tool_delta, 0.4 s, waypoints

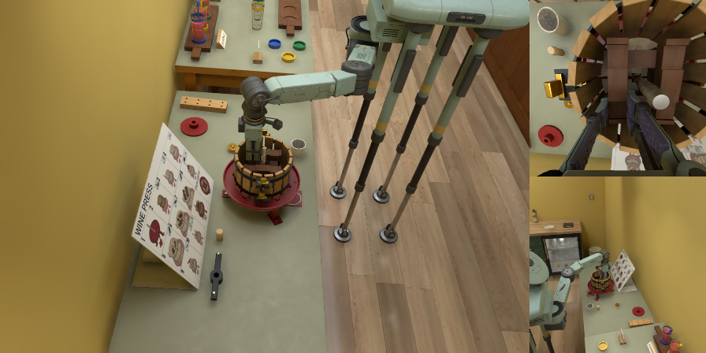R 28 997 998, 3 100 6, -2 6 -100, 25. Base. Camera 1180, 5 74 67, 100 -6 0

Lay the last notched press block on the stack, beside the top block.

R500499503500500500475 B500500500
